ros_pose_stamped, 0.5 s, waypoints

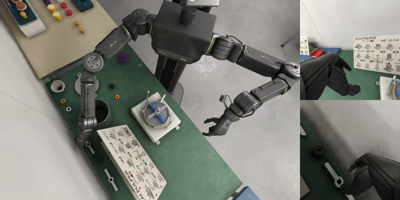R 689 -318 817, 0 0 -100, 95 -32 0, 22, tips 13 15 104, 13 63 105, 5 37 62, -8 34 55, -18 33 50. L 459 239 1103, 3 -45 -89, -100 -6 0, 26, tips 13 -13 105, 13 -66 105, 5 -37 62, -8 -34 55, -18 -33 50. Base. Camera 706 -1 1844, -36 -5 -93, -32 95 7
right_pose: {position: {x: 0.6889, y: -0.3177, z: 0.8172}, orientation: {x: -0.812, y: -0.584, z: 0.000, w: 0.001}}
right_gripper: {position: 0.0220}
right_thumb: {thumb_x: 0.0126, thumb_y: 0.0151, thumb_z: 0.1041}
right_index: {index_x: 0.0129, index_y: 0.0629, index_z: 0.1051}
right_middle: {middle_x: 0.0053, middle_y: 0.0366, middle_z: 0.0625}
right_ring: {ring_x: -0.0083, ring_y: 0.0339, ring_z: 0.0553}
right_little: {little_x: -0.0176, little_y: 0.0328, little_z: 0.0499}
left_pose: {position: {x: 0.4593, y: 0.2390, z: 1.1029}, orientation: {x: 0.707, y: -0.667, z: 0.170, w: 0.160}}
left_gripper: {position: 0.0262}
left_thumb: {thumb_x: 0.0126, thumb_y: -0.0126, thumb_z: 0.1048}
left_index: {index_x: 0.0126, index_y: -0.0660, index_z: 0.1054}
left_middle: {middle_x: 0.0055, middle_y: -0.0368, middle_z: 0.0622}
left_ring: {ring_x: -0.0085, ring_y: -0.0337, ring_z: 0.0554}
left_little: {little_x: -0.0181, little_y: -0.0329, little_z: 0.0499}
base: {forward: 0.0000, left: 0.0000, turn_left: 0.000}

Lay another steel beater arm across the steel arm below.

right_pose: {position: {x: 0.6881, y: -0.3185, z: 0.7729}, orientation: {x: -0.811, y: -0.584, z: 0.000, w: 0.000}}
right_gripper: {position: 0.0224}
right_thumb: {thumb_x: 0.0126, thumb_y: 0.0149, thumb_z: 0.1046}
right_index: {index_x: 0.0128, index_y: 0.0629, index_z: 0.1051}
right_middle: {middle_x: 0.0053, middle_y: 0.0367, middle_z: 0.0628}
right_little: {little_x: -0.0174, little_y: 0.0328, little_z: 0.0500}
left_pose: {position: {x: 0.4594, y: 0.2391, z: 1.1027}, orientation: {x: 0.707, y: -0.667, z: 0.170, w: 0.160}}
left_gripper: {position: 0.0264}
left_thumb: {thumb_x: 0.0124, thumb_y: -0.0126, thumb_z: 0.1048}
left_middle: {middle_x: 0.0055, middle_y: -0.0368, middle_z: 0.0623}
left_ring: {ring_x: -0.0085, ring_y: -0.0338, ring_z: 0.0549}
left_little: {little_x: -0.0175, little_y: -0.0332, little_z: 0.0500}
base: {forward: 0.0001, left: -0.0001, turn_left: 0.000}
